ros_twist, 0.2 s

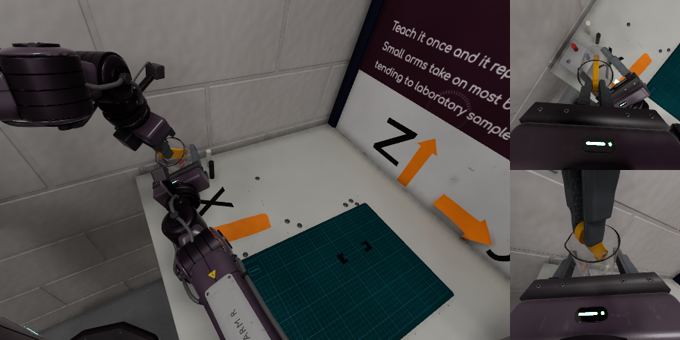R 525 -121 949, 84 54 -7, 52 -75 42, 70. L 483 -115 1003, 35 -9 -93, -24 -97 0, 14. Camera 149 -392 1378, 68 14 -72, 29 -95 9

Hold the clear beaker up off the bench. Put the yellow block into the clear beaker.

right_twist: {linear: {x: 0.000, y: 0.000, z: 0.000}, angular: {x: 0.00, y: 0.00, z: 0.00}}
right_gripper: {position: 0.061}
left_twist: {linear: {x: 0.042, y: -0.011, z: -0.060}, angular: {x: 0.00, y: 0.00, z: 0.00}}
left_gripper: {position: 0.000}
